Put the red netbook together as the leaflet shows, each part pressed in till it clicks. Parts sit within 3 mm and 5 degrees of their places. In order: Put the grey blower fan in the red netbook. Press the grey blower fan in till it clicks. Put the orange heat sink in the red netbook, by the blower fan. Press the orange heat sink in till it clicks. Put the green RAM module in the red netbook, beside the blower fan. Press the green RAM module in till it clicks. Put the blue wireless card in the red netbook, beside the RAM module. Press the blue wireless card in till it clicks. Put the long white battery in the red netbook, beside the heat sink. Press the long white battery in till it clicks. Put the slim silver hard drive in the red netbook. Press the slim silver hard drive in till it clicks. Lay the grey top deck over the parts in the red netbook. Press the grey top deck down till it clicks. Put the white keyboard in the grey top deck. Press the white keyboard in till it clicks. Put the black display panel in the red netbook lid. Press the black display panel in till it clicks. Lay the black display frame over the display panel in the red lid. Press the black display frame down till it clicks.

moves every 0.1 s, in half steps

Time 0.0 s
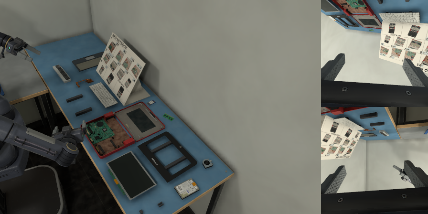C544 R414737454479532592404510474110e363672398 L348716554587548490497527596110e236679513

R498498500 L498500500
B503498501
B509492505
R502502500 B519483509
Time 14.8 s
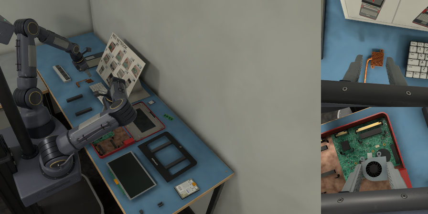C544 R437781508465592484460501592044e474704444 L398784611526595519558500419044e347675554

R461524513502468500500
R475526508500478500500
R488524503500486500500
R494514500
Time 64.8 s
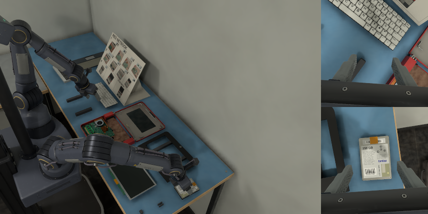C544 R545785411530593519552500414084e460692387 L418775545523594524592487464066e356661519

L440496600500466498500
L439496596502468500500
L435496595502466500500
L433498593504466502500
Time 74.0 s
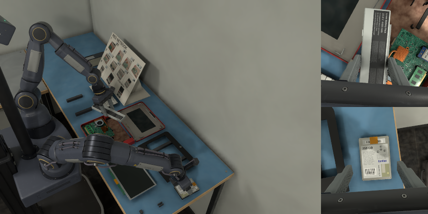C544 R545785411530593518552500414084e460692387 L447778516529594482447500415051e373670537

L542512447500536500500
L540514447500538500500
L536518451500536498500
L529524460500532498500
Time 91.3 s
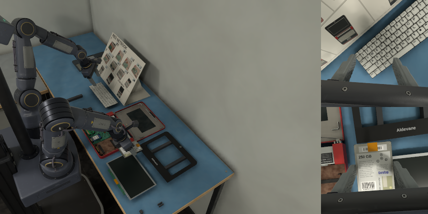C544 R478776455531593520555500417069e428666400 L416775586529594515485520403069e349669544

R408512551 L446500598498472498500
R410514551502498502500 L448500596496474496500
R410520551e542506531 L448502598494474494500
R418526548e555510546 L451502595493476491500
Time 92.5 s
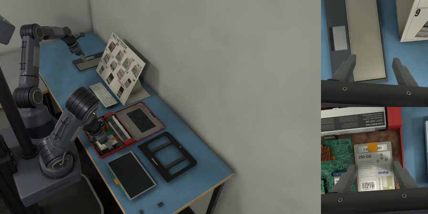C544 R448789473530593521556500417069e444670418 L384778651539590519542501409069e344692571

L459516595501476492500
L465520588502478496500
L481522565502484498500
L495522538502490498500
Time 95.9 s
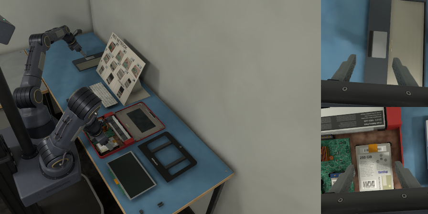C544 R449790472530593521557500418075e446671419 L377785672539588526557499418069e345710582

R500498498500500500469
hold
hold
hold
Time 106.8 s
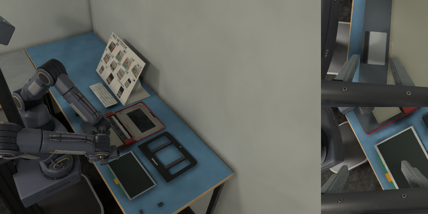C544 R454760426491591540598500521100e393672378 L433789477473588538582500557061e398682478

L505492535
L509498543
L507500541
L506498533e506498523
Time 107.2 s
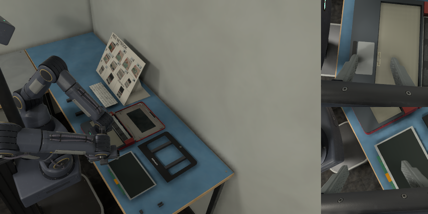C544 R454760426491591540598500521100e393672378 L434788485473588538582501557061e399681482

L503498518
hold
hold
L498500500500500500460
L498500500500500500460
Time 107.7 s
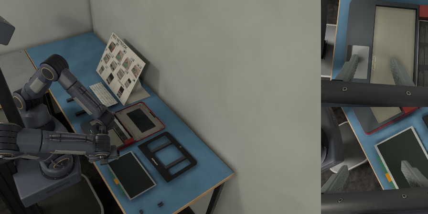C544 R454760426491591540598500521100e393672378 L435788487473588538582500557061e399681484

L498498502500500500460
L498498502500500500460
hold
hold
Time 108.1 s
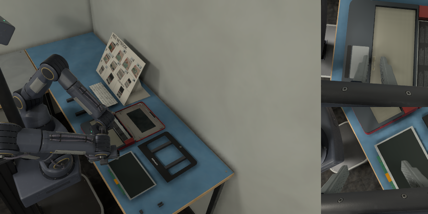C544 R454760426491591540598500521100e393672378 L435788487473588538582501557021e399681484

hold
hold
L498502500
L498508500
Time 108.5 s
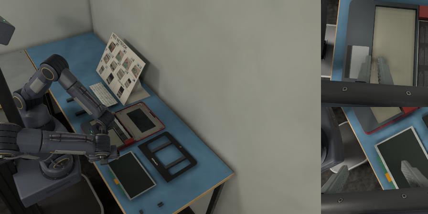C544 R454760426491591540598500521100e393672378 L435788487473588538582501557012e399681484

L498514502
L498520502
L496524504
L496530506
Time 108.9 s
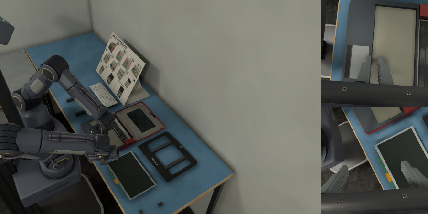C544 R454760426492591540598500521100e393672378 L435789487473588539582501557012e400681484

L496532506
hold
hold
R512502497498506500500 L496512504
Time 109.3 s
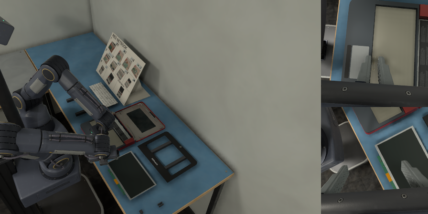C544 R454760426492591540598500521100e393672378 L435789487472588539582501557012e400682484

R523504492496514502476 L498492502500500500500
R533506486496524502500 L498476504
R542508481496532500500 L497462512498500498540
R544512479496534502500 L496460530496500494540
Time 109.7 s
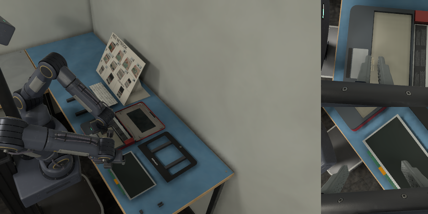C544 R462762422498592539600501501096e397670382 L435784489473588538582501557012e398679485

R546514477496536502500 L496466552493500489540
R544516479494536502500 L496472576487502483540
R542514481494534502500 L497480590484502477540
R540516479496536502500 L497486588484502475540
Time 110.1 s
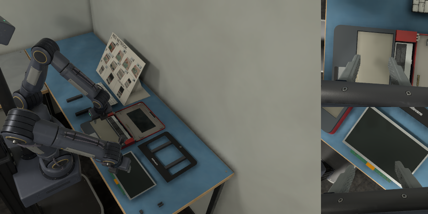C544 R473766417506594535597503475076e404666387 L434778505486595529583495556053e388670498

R540516479498536502500 L498490576488504475540
R540518479498536504500 L497494560491502481540
R538518481498536504500 L496496550493502487500
R539520483500536504500 L497496564497502488500
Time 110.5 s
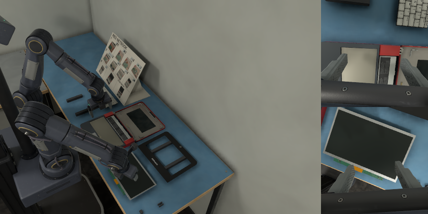C544 R482770413512594531586506449076e413665393 L434777519500597523583488555101e379666509

R535520483502536504500 L494496582499500490500
R535522483500536504500 L489498597502498500500
R535522485500534504500 L486498605505498510500
R535526487502534504500 L486500609507498517500e521514538
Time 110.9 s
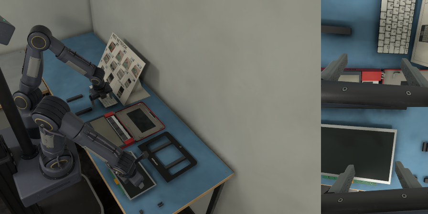C544 R490775409517595528569509428076e424665400 L432777541497597524582489555101e377666518

R529528490502530504500 L484502607508498523500e531520536
R518526497500522504500 L482506607506498523500
R508522501500514502500 L484508599503498516500
R502512502 L485510587501498510500
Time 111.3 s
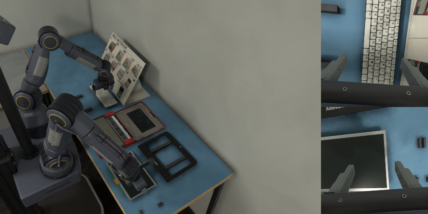C544 R494781409518595525557511418076e433666405 L429778563483595527582499557101e383671526

L489512565
L491514539
L492516519500500500500
L495510508
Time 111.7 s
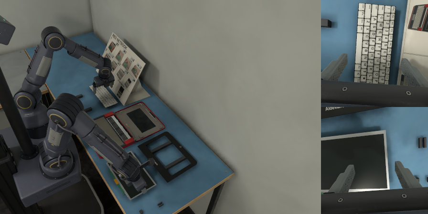C544 R494781409518595525557511418076e433666405 L428782571481595527582500557101e386673531

hold
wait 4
L498500498
hold
hold
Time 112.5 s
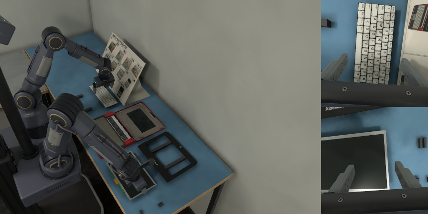C544 R494781409518595525557511419076e433666405 L428782571481595527582500557101e386674531

hold
L494520502
L490538505
L489540507500498500500
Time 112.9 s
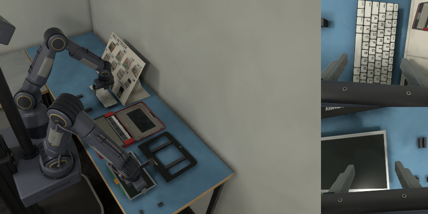C544 R494781409518595525557511419076e433666405 L427787572481594527582500557101e388675531

L491532507
L494518504
L496506502
hold
hold
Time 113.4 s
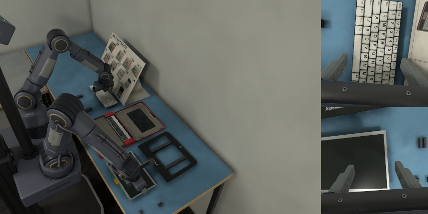C544 R494781409518595525557511419076e433666405 L426791572481594527582500557101e391677532

L498498500500500500475
hold
hold
hold
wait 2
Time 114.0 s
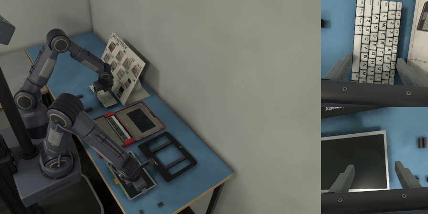C544 R494781409518595525557511419076e433666405 L426791572481594527582500557085e391677532

hold
hold
L498482498
L500466496
L501460486
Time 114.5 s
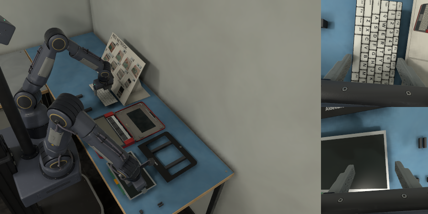C544 R494781409518595525557511419076e433666405 L426786572481594527582500557085e389675532

L504462470
L511464441
L517466415
L518472399
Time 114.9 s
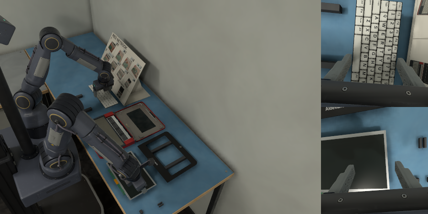C544 R494781409518595525557511419076e433666405 L429779557481594527582500557085e385671525

L520480393
L520488393498500500500
L518494393e509498463
L518498391e513502461
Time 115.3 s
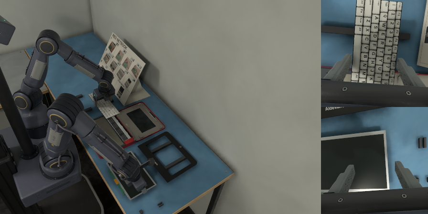C544 R494781409518595525557511419076e433666405 L434777533481595527582500557085e386669515

L520500391
L520502393
L520506393
L520512393
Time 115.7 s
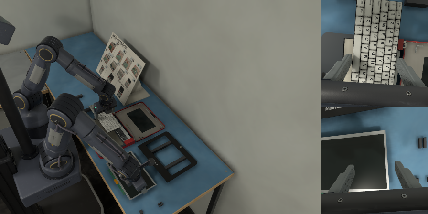C544 R494781409518595525557511419076e433666405 L439778509481595527582500557085e390671504

L520518399
L514524421
L508526444
L504526470
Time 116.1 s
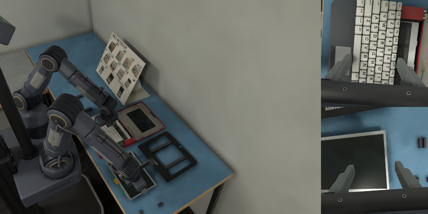C544 R494781409518595525557511419076e433666405 L443784493481594527582500557085e396676494

L501524488
L498514498
hold
hold
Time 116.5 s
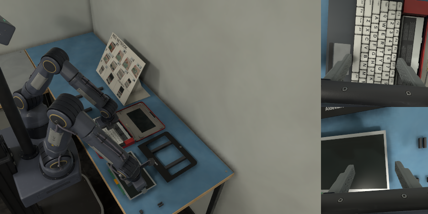C544 R494781409518595525557511419076e433666405 L443786492481595526582500557085e398678492

hold
hold
L496502500
L496506502500498498500
L498512502
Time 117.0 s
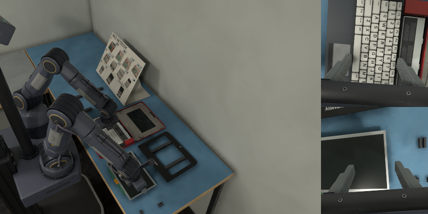C544 R494781409518595525557511419076e433666405 L442788493482595526581500558085e398678492

L498514500
hold
L498500500498500500510
L498500500498500500507
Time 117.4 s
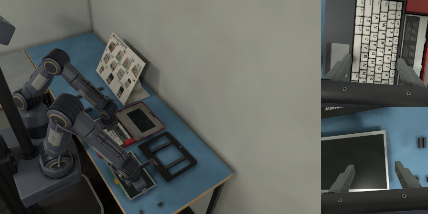C544 R494781409518595525557511419076e433666405 L442789492481595526582500558085e399679492

hold
hold
hold
hold
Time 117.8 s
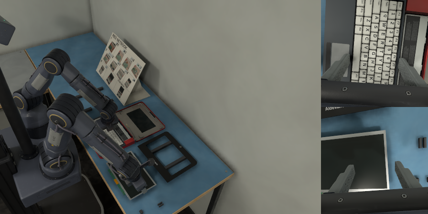C544 R494781409518595525557511419076e433666405 L442789492481595526582500558092e399679492

L498498502
L498492502
L498488502
L498490500
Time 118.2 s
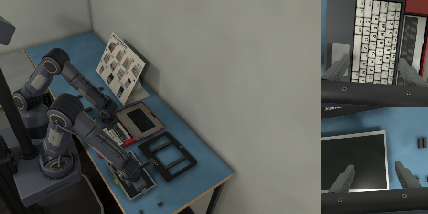C544 R494781409518595525557511419076e433666405 L443788493482595526582500558092e399678492

hold
hold
L496498500502500500468
hold
hold
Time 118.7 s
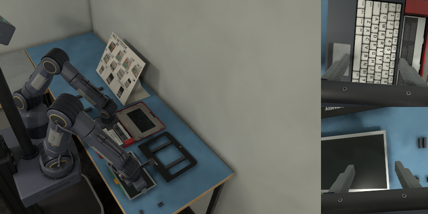C544 R494781409518595525557511419076e433666405 L442787492481595526582500558089e398678492

L498500502
hold
hold
L498500500
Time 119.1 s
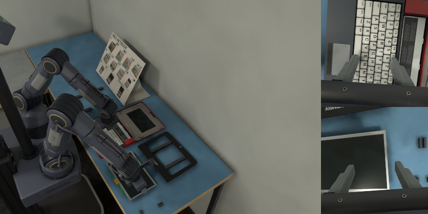C544 R494781409518595525557511419076e433666405 L442788493481595526582500558060e398678492

L498506500
L498512502
L496514502
L496518504
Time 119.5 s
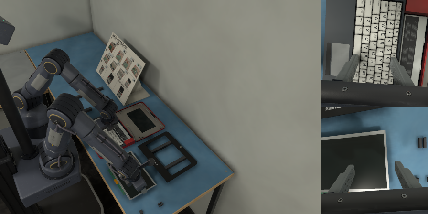C544 R494781409518595526557511419076e433666405 L443789492481595526582500558060e399679492

L496524504
L496528506
L496528504
hold
hold
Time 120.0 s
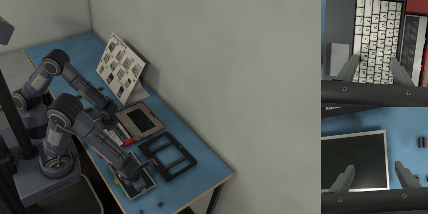C544 R494781409518595526557511419076e434666405 L443789492481595526582500558060e400679492

L496510502e504502506
L498492500
L500474498500506498500
L500462494500514496516
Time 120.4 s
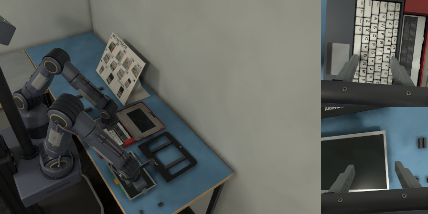C544 R495781409518595525557511419076e433666405 L443787492482595527583500556060e398678493

L505466486498524496500
L512472477498532496500
L516478471498534496500
L517482465498536496500
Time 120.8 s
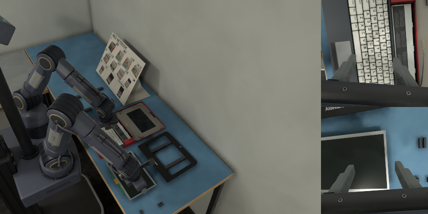C544 R494781409518595525557511419076e433666405 L446781488491595529593498537075e394675492

L517486465498536494500
L519490465498534494500
L519492463498534494500
L519494461496536496500
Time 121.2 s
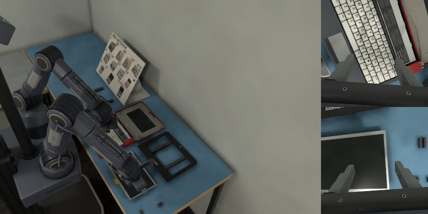C544 R494781409518595525557511419076e433666405 L450778480503596529599494511076e393674490

L517494463496536496500
L517496465498534496500
L517496461500536496500
L517496463500536498500
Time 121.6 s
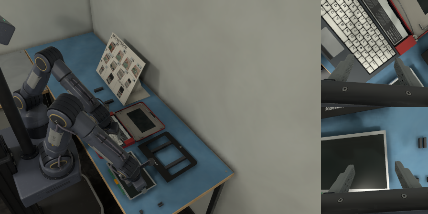C544 R494781409518595525557511419076e433666405 L454778471512596525598492484076e393675489

L517498463500534498500
L517498463500534498500
L517498461502536498500
L517500461502536498500
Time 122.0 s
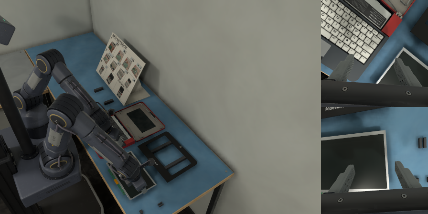C544 R494781409518595525557511419076e433666405 L459777463520596522590491457076e395676487

L517500461500534498500
L517500461500534498500
L519502461500536498500
L519504461500536498500
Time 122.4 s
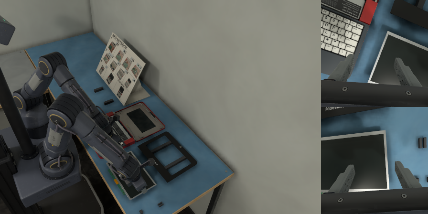C544 R494781409518595525557511419076e433666405 L463778454526595516575491435076e398679486

L517506465500532500500
L514508469500530500500e522516506
L512512479498522498500
L505514492498514498500
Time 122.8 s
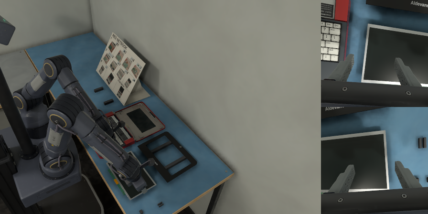C544 R494781409518595525557511419076e433666405 L467780447529595510559490420076e402682487

L500508498
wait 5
L498498502
hold
hold
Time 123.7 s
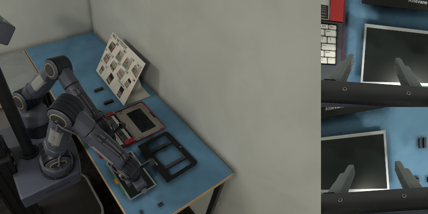C544 R494781409518595525557511419076e433666405 L468781447530595509557490418076e402682487

hold
L500508500
R498502502 L504520498
R500518506 L510530497
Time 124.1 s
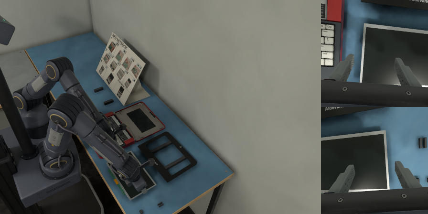C544 R494782409518595526557511418076e434666405 L469784447530595509557490418076e403683486

R501534512498500500500 L512534497
R503540514 L508530499
R503532510 L504518502
R500516506
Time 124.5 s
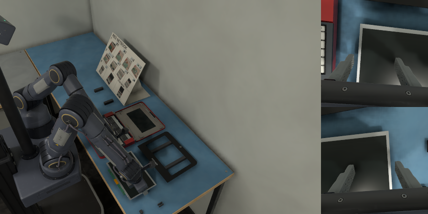C544 R496790411518595525557510418076e441669408 L471790447530595509557490418076e406687484

hold
R496498500 L496498500
R498498500500500500480 L498498500500500500480
hold
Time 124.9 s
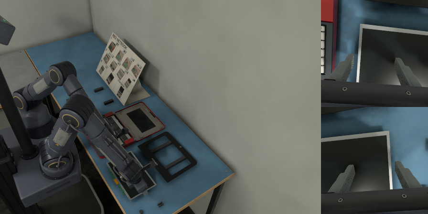C544 R496790411518595525557510418076e442669408 L471790447530595509557490418076e406687484

hold
hold
hold
hold
